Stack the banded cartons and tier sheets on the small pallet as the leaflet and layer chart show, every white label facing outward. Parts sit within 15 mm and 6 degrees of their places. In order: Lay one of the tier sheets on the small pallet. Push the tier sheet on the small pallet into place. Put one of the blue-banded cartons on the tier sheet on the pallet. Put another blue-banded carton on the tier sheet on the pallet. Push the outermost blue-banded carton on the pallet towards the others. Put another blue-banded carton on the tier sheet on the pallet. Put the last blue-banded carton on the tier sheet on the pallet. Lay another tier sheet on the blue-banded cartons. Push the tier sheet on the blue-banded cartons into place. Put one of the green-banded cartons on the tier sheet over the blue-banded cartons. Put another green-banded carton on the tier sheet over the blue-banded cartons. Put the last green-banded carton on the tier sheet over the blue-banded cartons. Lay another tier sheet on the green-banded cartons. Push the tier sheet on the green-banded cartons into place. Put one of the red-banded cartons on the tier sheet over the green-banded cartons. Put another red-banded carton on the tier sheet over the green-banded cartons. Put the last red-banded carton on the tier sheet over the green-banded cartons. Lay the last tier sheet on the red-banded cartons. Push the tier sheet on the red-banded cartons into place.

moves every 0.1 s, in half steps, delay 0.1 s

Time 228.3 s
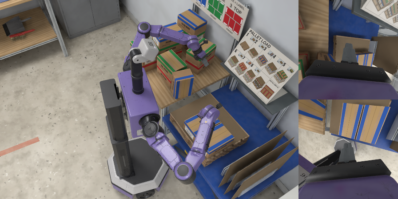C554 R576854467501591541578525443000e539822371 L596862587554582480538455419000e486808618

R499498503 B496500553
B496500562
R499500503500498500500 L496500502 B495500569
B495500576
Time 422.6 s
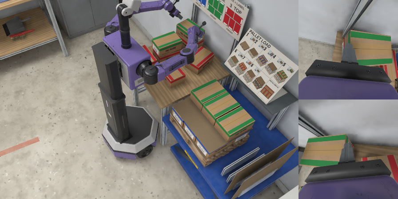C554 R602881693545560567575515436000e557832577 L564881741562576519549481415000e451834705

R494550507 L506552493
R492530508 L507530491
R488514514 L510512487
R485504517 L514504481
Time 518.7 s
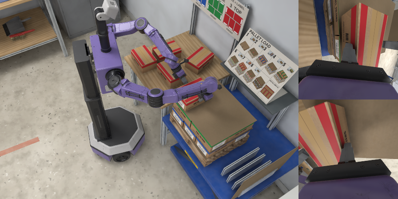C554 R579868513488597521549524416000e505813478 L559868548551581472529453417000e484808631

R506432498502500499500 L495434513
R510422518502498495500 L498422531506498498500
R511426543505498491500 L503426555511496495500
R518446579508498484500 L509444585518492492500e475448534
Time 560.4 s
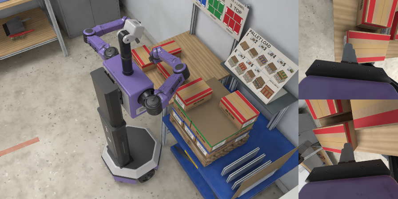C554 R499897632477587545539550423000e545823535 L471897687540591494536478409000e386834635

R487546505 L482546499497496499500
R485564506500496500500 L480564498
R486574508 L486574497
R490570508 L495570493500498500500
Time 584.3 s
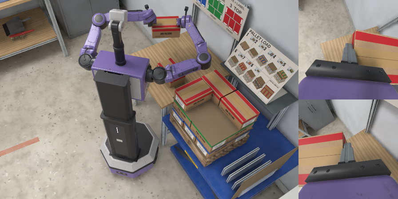C554 R553835670495562579600504504000e582815546 L496836670506579561600495496000e407797629

R472494416501538502500 L501496487499540498500
R474496437500528500500 L504496490499532498500
R480496456500520500500 L507496491499522498500
R484498476
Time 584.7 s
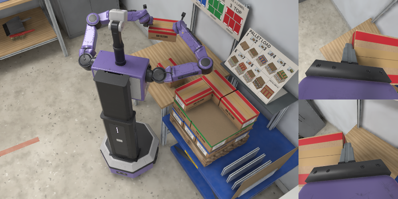C554 R551835658510561578599504484000e582816541 L495836669519579559597495476000e401799632

L510498492500506500500
hold
hold
hold
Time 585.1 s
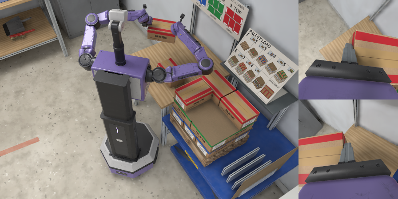C554 R550835655514561578598504479000e583816540 L495836669522579558595495471000e399800632

hold
B498500500
B491500500
B481500500
B470500499
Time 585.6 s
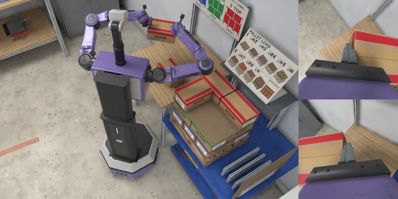C554 R549836653514562577598504479000e582816537 L494836667521579557596495471000e398800629

B460500497
B451500497
B444500498
L507496491 B438500499
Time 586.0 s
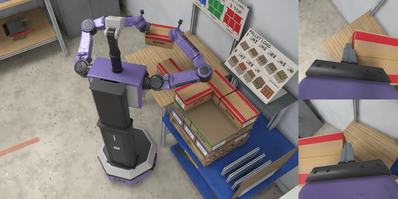C554 R544835634514562578598504479000e577816519 L489836648521579558596495471000e393800610

B433500499
B429500500
B427500500
B427500500
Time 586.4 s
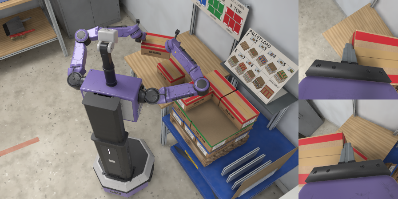C554 R537835606514562578598504479000e570816492 L481836620521579558596495471000e386800583

B428501500
B431501500
B436500501
B442500503
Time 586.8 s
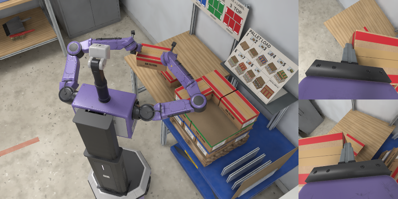C554 R530835578514561578598504479000e562816464 L474835592522579558596495471000e379800556

B449500501
B458500500
B468500500
B478500500
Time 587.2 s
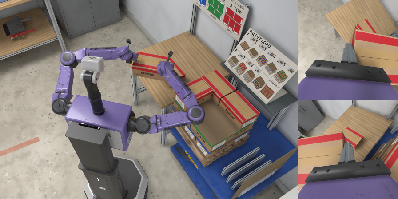C554 R525834561514561578598504479000e558816447 L469835575521579558596495471000e374800539

B488500500
hold
B500500499
B501500496
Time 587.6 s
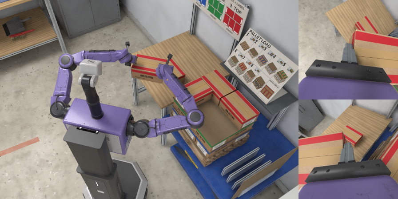C554 R524835558514561578598504479000e557816444 L469836572522579558596495471000e374800536

B500500492
B500500489
B500500487
B500500485
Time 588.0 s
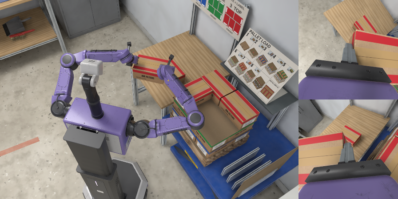C554 R528835555516561577597504476000e557816440 L473836571523579557595495468000e376800537

B500500484
B500500482
B500500482
B500500482
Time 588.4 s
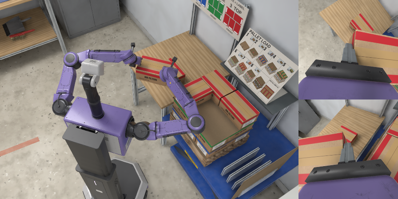C554 R533835550520562576596504472000e557816433 L479836569526579556593495464000e381800539

B500500483
B500500484
B500500485
B500500487
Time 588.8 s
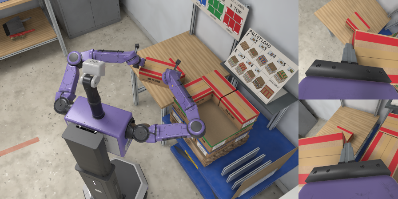C554 R538835545523562575594504467000e557816427 L485836566528579555591495459000e386800541

B500500489
B500500491
B500500494
hold
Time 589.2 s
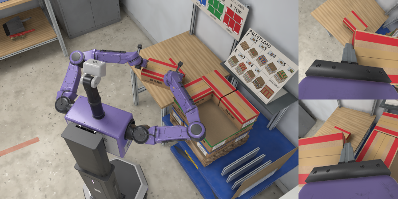C554 R541835542525562575593504465000e557816424 L489836564530579554590495457000e389800542

B500500499
B500500497
B500500494
B500500491
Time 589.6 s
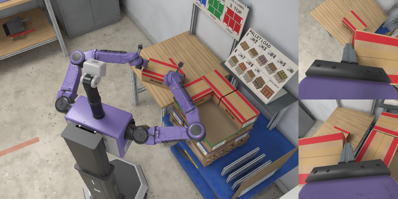C554 R542835541526562574593504464000e556816422 L490836564530579553590495456000e390800542

B500500489
B500500487
B500500485
B500500483
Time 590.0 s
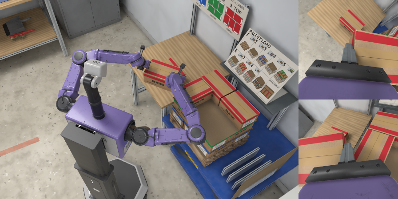C554 R546835537529562573592504461000e556816418 L494836561532579552588495453000e394800543

B500500482
B500500482
B500500482
B500500483
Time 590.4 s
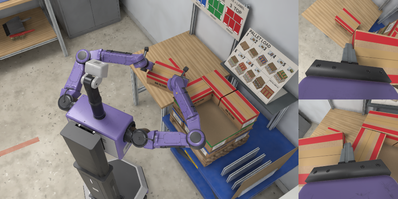C554 R551835530532562572590504456000e555816411 L500836557535579551586495449000e399800545

B500500484
B500500486
B500500487
B500500489
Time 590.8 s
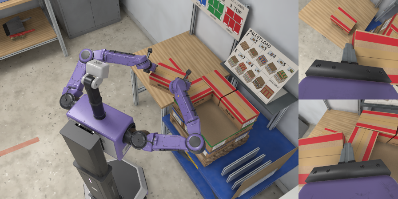C554 R554835525535562570588504452000e553816405 L505836554537579549583495445000e403800545

B500500491
B500500495
B500500497
hold
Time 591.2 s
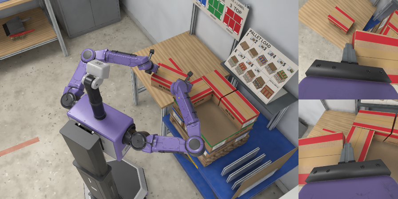C554 R556835522537562570587504451000e553816403 L508836552538579549582495444000e405800546

B500500497
B500500494
B500500491
B500500489
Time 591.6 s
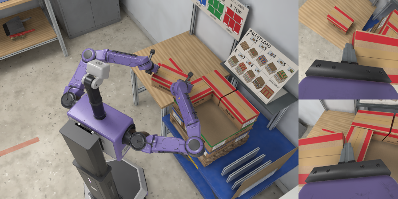C554 R557835520538562569586504449000e552816401 L509836551539579548582495442000e407800546

B500500487
B500500484
B500500483
B500500482
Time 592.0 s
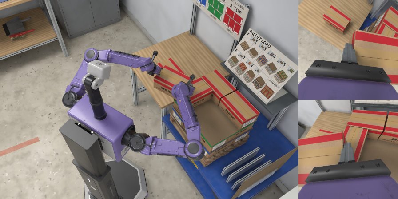C554 R561835515541562568584504446000e551816396 L514836547541579546579495439000e412800547

B500500482
B500500482
B500500483
B500500484
